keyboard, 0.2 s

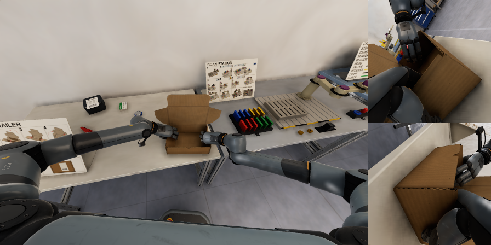R 142 630 417, 5 72 69, -100 1 6, 4, tips 18 41 122, 25 60 122, 6 62 123, -14 62 121. L -90 628 414, 9 95 30, -100 10 -1, 43, tips 17 -25 124, 27 -85 125, 6 -83 125, -15 -76 121. Base. Head 4 50. Camera 665, 0 76 65, 100 0 0

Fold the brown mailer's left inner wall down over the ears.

R> x4 L> a2 f1 l3 x4 thumb 0 -2 0 ring 0 -1 1
